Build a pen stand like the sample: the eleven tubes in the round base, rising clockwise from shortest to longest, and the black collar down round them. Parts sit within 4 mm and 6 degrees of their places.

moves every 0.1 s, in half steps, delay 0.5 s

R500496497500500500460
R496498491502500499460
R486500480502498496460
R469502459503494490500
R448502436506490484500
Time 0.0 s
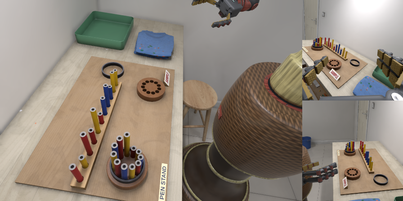C549 R562570436413507452452471583132e623470428

R435506421508486477460
R428506414512484472460
R428508414515484470460
R428508414519482467460
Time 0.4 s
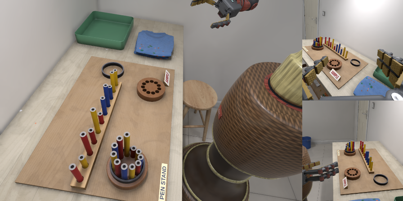C549 R559571434413509451451471582131e622469427

R430510414520480466460
R430510414522480465460
R432510416525480466460
R432508416528482466460
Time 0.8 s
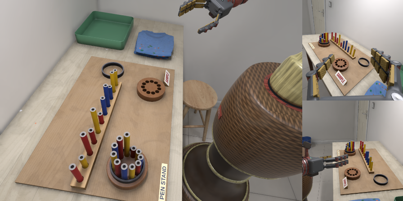C549 R547573421420524445440475576105e612462417

R433508418530482469460
R434510419531482471467
R435512421533482470500
R432510421534482471500
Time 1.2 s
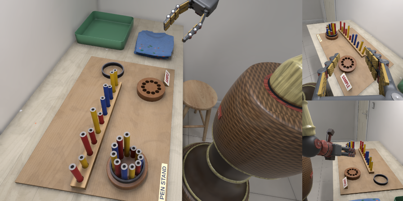C549 R530576401440552440423483562072e600452399

R431512419534482476500
R430514417536484478500
R430514417535484480500
R430514417536484485500
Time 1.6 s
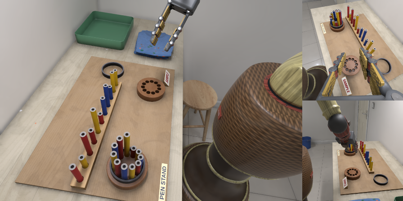C549 R516579385462575446413491548036e593446382

R431516419534486486500
R431518419534488489500
R431520419530488491500
R432522421525490494500
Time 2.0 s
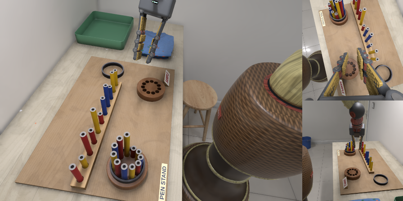C549 R503582371482590461407497537026e583445369

R438524429519492496500
R445522439512496499500
R461518454506498501500
R477512470
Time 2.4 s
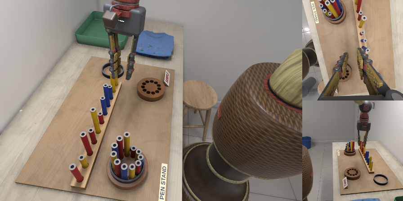C549 R488586354496599484403500526026e570449356

R490506485
hold
hold
hold
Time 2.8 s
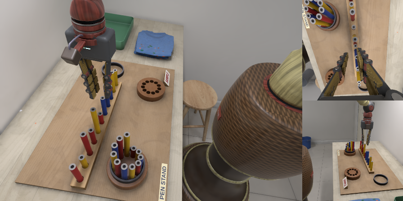C549 R472591337501600500402501520026e557458345

R501498502500500500500
R502498503
R504502509
R505504518
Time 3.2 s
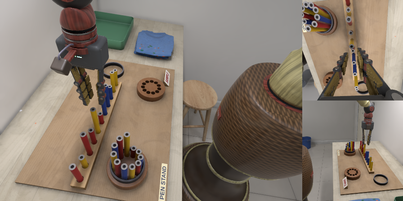C549 R470593334500600500402500520026e554461342

R505512518
R505522514
R505548507
R502568503
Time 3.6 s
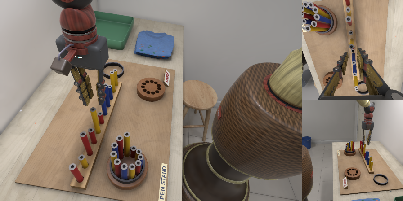C549 R470593335500600500402500520026e553461342

R503580500
R501576502
R504558502
R502536503500500503484
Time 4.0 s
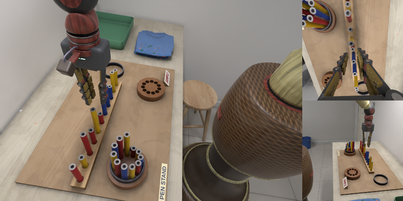C549 R470598338500600500402500520026e552462343

R504518502
R504506502
R503498500500500500500
hold
